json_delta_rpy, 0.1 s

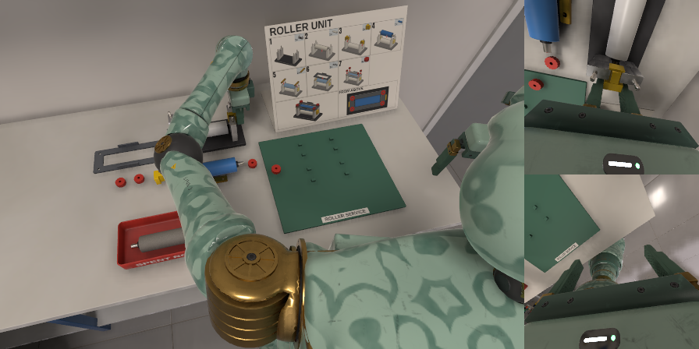R 350 -177 1067, 0 0 -100, -9 -100 0, 110. L 591 333 937, 0 0 -100, 95 30 0, 27. Base. Camera -5 225 1584, 52 3 -85, 7 -100 0

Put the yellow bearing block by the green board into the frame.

{"left": {"position": {"x": 0.0, "y": -0.1, "z": -2.6}, "grip": 0.16}}
